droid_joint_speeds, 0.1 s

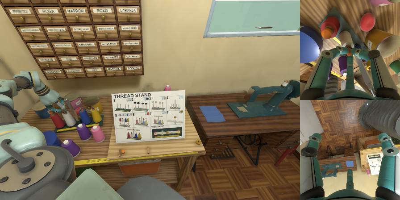R joints 154 56 -113 103 -110 149 76, 336 -339 1404, 0 0 -100, 0 100 0, 142, tips 0 -82 147, 71 41 147, -71 41 147. L joints 73 92 -101 44 -80 77 -42, 241 807 998, 19 -1 -98, 80 58 15, 10, tips 0 11 144, 11 -7 145, -13 -7 145. Torso joints 492. Base. Camera 93 46 1537, 63 43 -65, 57 -82 0

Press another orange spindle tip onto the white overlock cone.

[-0.01, -0.01, 0.00, -0.01, 0.00, 0.00, 0.00, 0.00, 0.000, 0.000, 0.000, 0.000, 0.000, 0.000, 0.000, 0.000, 0.000, -0.02, -0.02, -0.02, -0.03, 0.05, -0.02, -0.02, 0.83, 0.000, 0.000, 0.000, 0.000, 0.000, 0.000, 0.000, 0.000, 0.000, 0.000, 0.000, 0.000, 0.00]
